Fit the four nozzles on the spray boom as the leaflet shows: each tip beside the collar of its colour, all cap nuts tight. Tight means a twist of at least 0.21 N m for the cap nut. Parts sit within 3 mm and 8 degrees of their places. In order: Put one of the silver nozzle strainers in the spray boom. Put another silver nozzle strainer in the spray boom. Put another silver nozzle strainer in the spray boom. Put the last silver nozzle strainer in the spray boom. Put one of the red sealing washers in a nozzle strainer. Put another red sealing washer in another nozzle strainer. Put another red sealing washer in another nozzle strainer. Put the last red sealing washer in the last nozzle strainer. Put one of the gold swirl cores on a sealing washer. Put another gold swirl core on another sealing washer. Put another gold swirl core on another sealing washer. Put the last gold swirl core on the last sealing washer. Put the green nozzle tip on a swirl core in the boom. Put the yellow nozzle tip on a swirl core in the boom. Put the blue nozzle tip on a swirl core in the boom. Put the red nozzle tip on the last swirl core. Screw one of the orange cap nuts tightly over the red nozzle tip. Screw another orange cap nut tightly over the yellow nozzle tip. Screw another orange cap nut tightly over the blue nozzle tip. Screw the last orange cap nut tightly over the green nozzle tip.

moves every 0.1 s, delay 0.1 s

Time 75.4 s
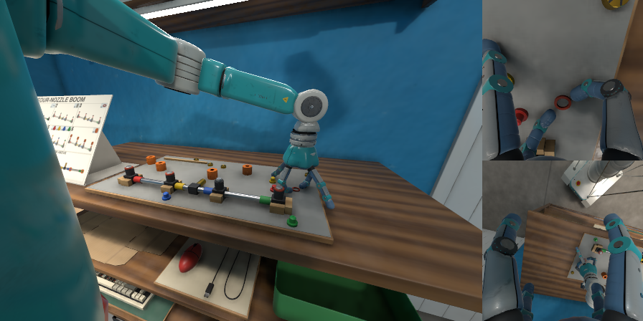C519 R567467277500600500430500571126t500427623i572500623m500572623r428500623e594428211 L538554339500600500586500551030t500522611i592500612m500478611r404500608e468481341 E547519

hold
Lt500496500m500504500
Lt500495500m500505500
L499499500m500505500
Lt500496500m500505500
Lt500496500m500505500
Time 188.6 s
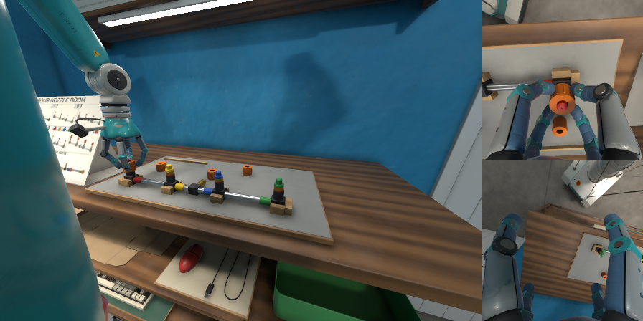C519 R567468277500600500430500571126t500427623i572500623m500572623r428500623e594428211 L422540349500600500410500455030t500522623i522500624m500479623r478500623e410427309 E547519

L499500500500534500500m500501499r504500500
L499500500499544500500m500500499r502500500
L499500500499546501500t500489495i488500495m500512494r510500495
L500500499500547501500t500481491i476500488m500525487r521500488
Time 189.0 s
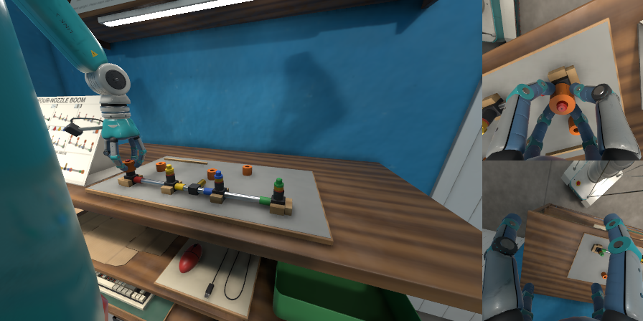C519 R567468277500600500430500571126t500427623i572500623m500572623r428500623e594428211 L422540349500600500400500496028t500521624i522500623m500480623r481500623e406428308 E547519

L500500499500547500500t500476487i468500480m500533479r529500481
L499500499499546500500t500483491i476500487m500525486r521500488
L499500499499546500500t500484492i478500489m500523488r520500490
L499500499500547501500
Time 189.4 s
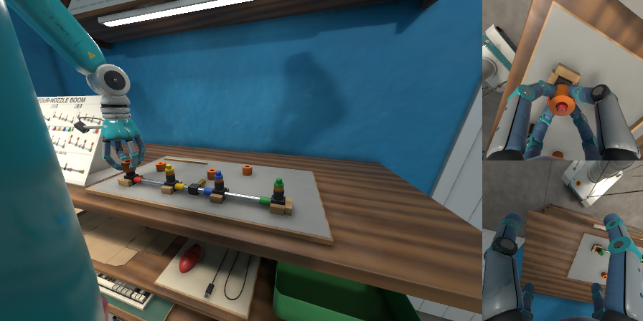C519 R567468277500600500430500571126t500427623i572500623m500572623r428500623e594428211 L422540349500600500421500561024t500518623i520500622m500481623r482500622e402430307 E547519

L499500499500547501500t500482491i476500487m500526486r522500488
L499500499500547500500t500480489i473500484m500529483r525500485
L499500500499546500500t500478487i470500481m500532480r528500482
L498500500499546501500
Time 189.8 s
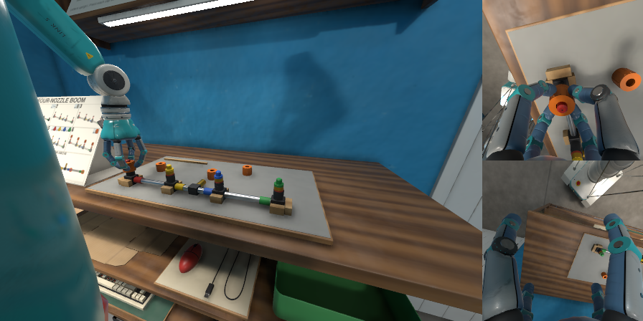C519 R567468277500600500430500571126t500427623i572500623m500572623r428500623e594428211 L422540349500600500478500598024t500518623i520500623m500481623r482500622e400432306 E547519

L498500500500546501500
L498500500500547500500
L498499500500547500500
L499500500500547500500
